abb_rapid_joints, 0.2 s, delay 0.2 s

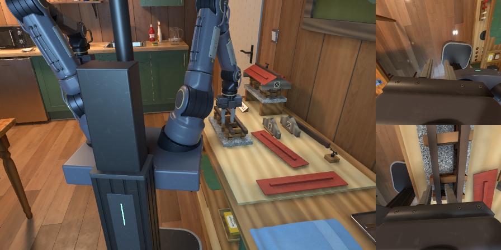R joints -25 24 -59 128 6 29 -50, 311 -339 104, 0 0 -100, 26 -97 0, 32. L joints 20 -7 9 113 -20 71 -5, 317 327 283, 0 0 -100, 0 -100 0, 29. Torso joints 538. Base. Camera -772 -266 610, 89 10 -44, 10 -99 -1
T_ROB_R: MoveAbsJ [-24.9,23.9,-58.6,127.7,6.2,29.2,-49.6], vmax, fine, tool0;
T_ROB_R: g_MoveTo 32.2;
T_ROB_L: MoveAbsJ [19.6,-7.0,8.9,113.4,-19.7,70.6,-4.7], vmax, fine, tool0;
T_ROB_L: g_MoveTo 29.0;
Set_torso [538.5];
Set_base [0.0,0.0,0.0];

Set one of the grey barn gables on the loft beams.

T_ROB_R: MoveAbsJ [-13.8,22.2,-57.2,117.0,5.2,37.7,-57.8], vmax, fine, tool0;
Set_base [0.0,-0.1,0.0];
